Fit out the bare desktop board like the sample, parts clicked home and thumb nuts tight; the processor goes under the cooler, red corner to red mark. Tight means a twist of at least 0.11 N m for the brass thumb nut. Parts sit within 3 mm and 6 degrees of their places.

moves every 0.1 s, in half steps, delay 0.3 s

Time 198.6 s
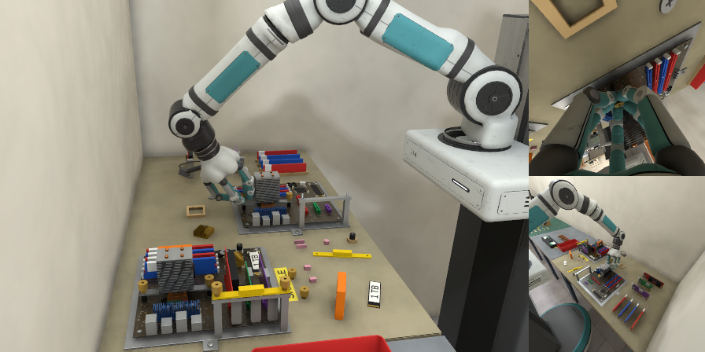C522 R488617512548585524580447528017t500488645i514494646m512516646r491516649l489495646e537500492

Rt500492500i506499500m503505500r496504498l491498500
R502500502t500490501r497502498l490498500
Ri504499501r497502499l493499501
Rt500498501i502500501m500500501l497500501
Rt500500501r497502501l500500501
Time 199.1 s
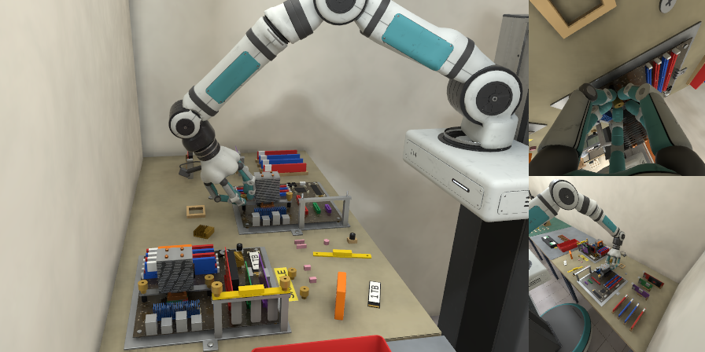C522 R488617513548585524580447528026t500481645i518494646m514520646r489517646l482494645e537500492

Rm499498500r497502501
Rm498498500
R502496500496492498500m498498500r497503501
R500492498478462491500
R496486498461430481500r498504502
R496486498453416476500
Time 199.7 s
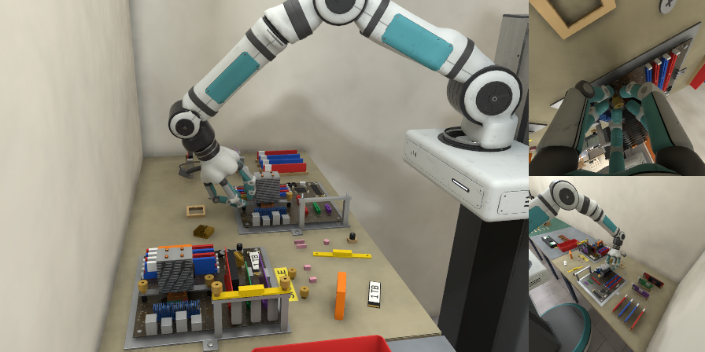C522 R488617513548585524580447529027t500478647i520494646m514519647r488516646l480493647e537500492

R498490498451412476500r499504502
R498494500449412476500r500502501
R500496500449412476500r501499499
R502498500451412476500r502498499
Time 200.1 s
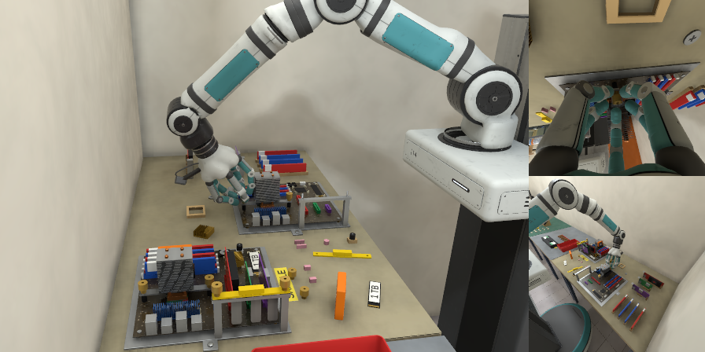C522 R487615512548584524543454577028t500478647i520494647m513518647r486518647l480493647e537500492

R502498500451412476500
R500498500451412476500
R500498502451410474500
R502498502449410474500
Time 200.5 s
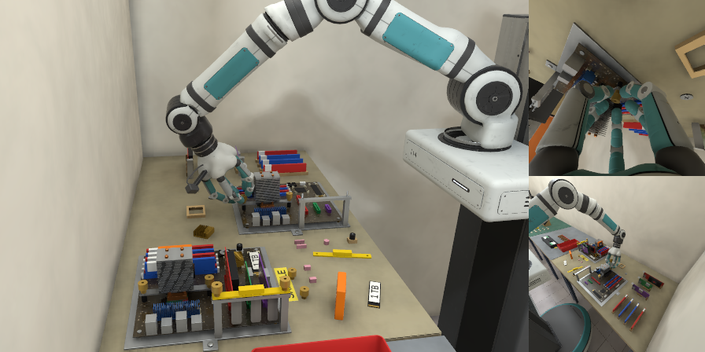C522 R486615512547585524476487596028t500478647i520494647m513518647r487518647l480493647e537499492

R502500500449412476500
R502498500451412476500
R502498500451412476500
R502498500451412476500
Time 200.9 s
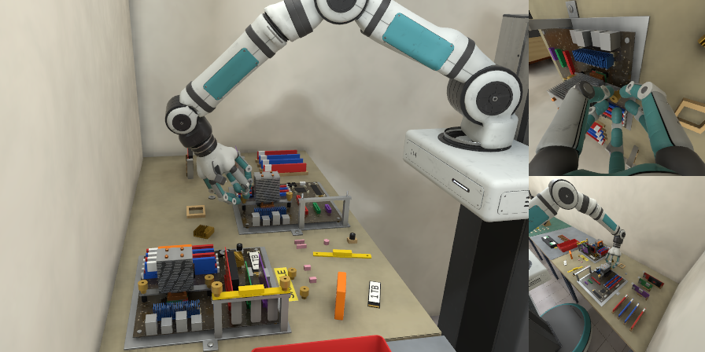C522 R486615512548585523422528556027t500478647i520494647m513518647r487517647l480493647e537499492

R502498502451412476500
R502498502451412474500
R502498500451410474500
R502500500449410476500
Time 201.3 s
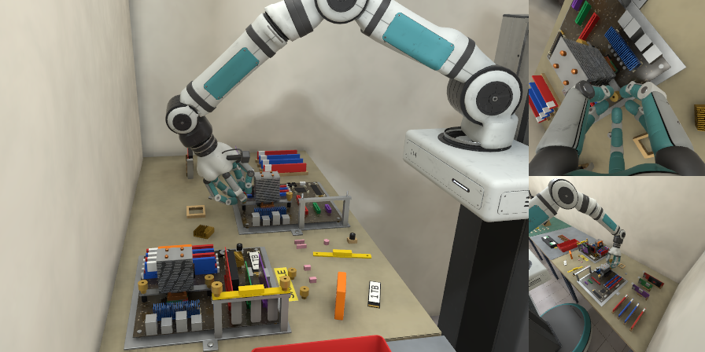C522 R486615512547585524416552483027t500478647i520494647m513518647r487517647l480493647e537499492

R502498500449412476500
R502498502451412476500
R502498500451412476500
R502498500451412476500
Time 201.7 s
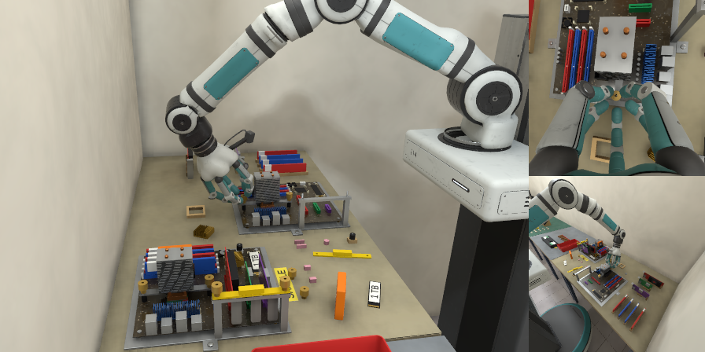C522 R486615512548585523461544419027t500478647i520494647m513518647r487517647l480493647e537499492

R502498500451412476500
R502502502451410476500
R504504502451410476500
R508508504451412474500
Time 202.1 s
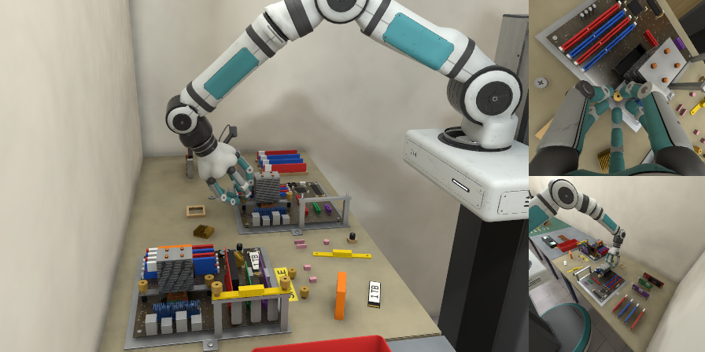C522 R486615512548585523529510405027t500478647i520494647m513518647r487517647l480493647e537499492

R510510504451412474500
R508510504459428480500t500503500i497501500m499497500r502497500l503501500
R506504504480464491500t500505500i495501500m499497501r503496500l505502500
Rt500505500i495502500m501501501r503496500
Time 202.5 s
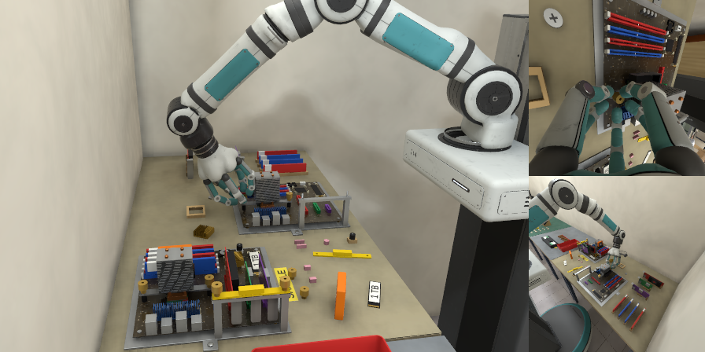C522 R487616512548584524580469449026t500478647i520494647m511517646r487517647l480493647e537500492

R502500502t500505500i495502500m502501500r503495500l505502500
Rt500505500i495502500r503495500l505502500
Rt500505500i497501500r503495500l505502500
Rt500505500i500500499r500499499l501500499
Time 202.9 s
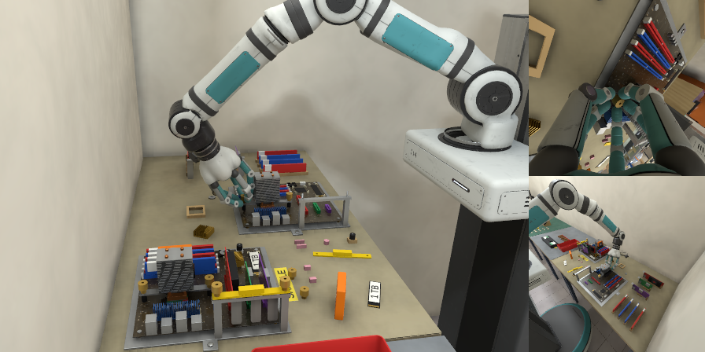C522 R488617513548584524587458474019t500483647i516495647m510515647r490514647l484495647e537500492

Rt500503498i493502496m497496498r504495496l505501497
Rt500505496i488504494m494492496r507491493l510503494
Rt500508494i485505492m492489493r510487491l512504493
Rt500507496i488504494m494491495r509489493l510503495
Rt500505497i491504495m496494497r507492495l507502496
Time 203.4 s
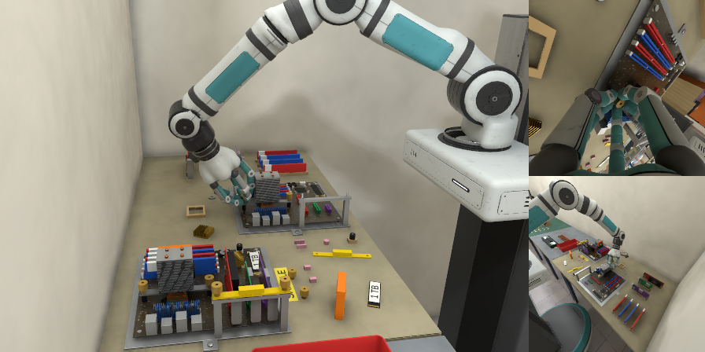C522 R488617513548585524587458474014t500487646i513495647m510515646r491511647l488496646e537500492

Rm496493496r508492494l508502496
Rt500506496i489505493m495492495r509491493l509503495
R502500500508516506500t500506497i490505494m495493496r508492494l508503496
R502500500529552515500t500505497i491505494m496494496l507502496
R502500502543580522500t500506497i489506493m494493496r508491493l509502495
R504500500549588524500t500507496i488507492m492494495r508489492l510502494
R504500500551588526500i487508492m490494495l511502494
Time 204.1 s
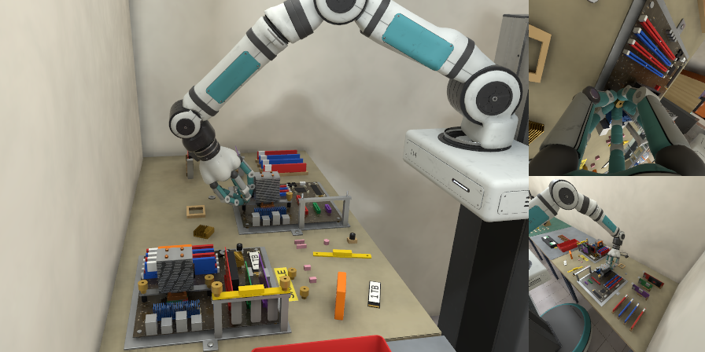C522 R488617513548585524583466455013t500488646i513495647m511513646r492512647l488497646e537500492

R504500500551588526500i487510491r506489493l511501494
R504500500549590526500i487512491r505489494l511500494
R502500500549590524500m489495495r504490495l511499495
R502498500551590524500i486514490l510499495
